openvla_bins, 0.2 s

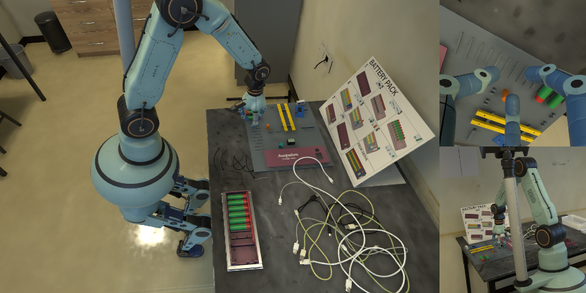R 133 -106 1099, 4 62 78, -6 -78 62, 32, tips 0 -24 147, 21 12 146, -21 12 146. Base. Camera 880, -5 -64 -77

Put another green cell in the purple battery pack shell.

136 108 168 125 129 128 58 128 128 128 128 128 128 128 128 128 128 128 128
